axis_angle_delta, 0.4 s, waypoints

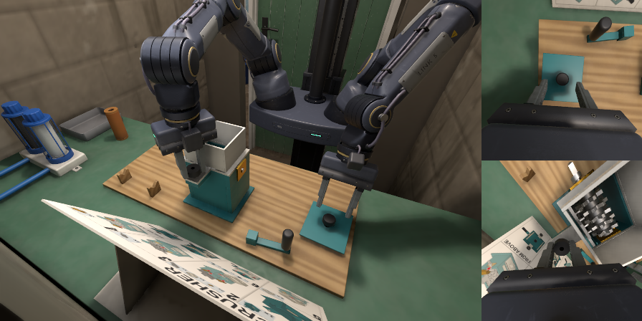R 636 -123 186, 0 0 -100, -85 52 0, 30. L 508 175 79, 34 -2 -94, -5 -100 0, 56. Camera 917 147 513, -68 -37 -63, -46 89 -2

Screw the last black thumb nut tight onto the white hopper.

right position: 0.0 0.0 0.0; rotation: 0.00 0.00 -1.00 23.4; gripper: 0.0
left position: 0.0 0.0 0.0; rotation: -0.97 -0.06 0.24 0.2
